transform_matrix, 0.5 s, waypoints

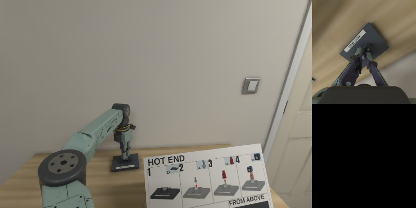R 882 73 867, 0 0 -100, 66 75 0, 9. Base. Camera 248 -12 1373, 93 -12 -34, -13 -99 0
matrix: -0.749 0.662 -0.002 0.882 0.662 0.749 0.003 0.073 0.004 0.001 -1.000 0.867; gripper: 0.009
base: 0.000 0.000 0.000

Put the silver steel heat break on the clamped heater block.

matrix: 0.262 0.965 0.005 0.883 0.965 -0.262 0.003 0.072 0.005 0.004 -1.000 0.866; gripper: 0.000
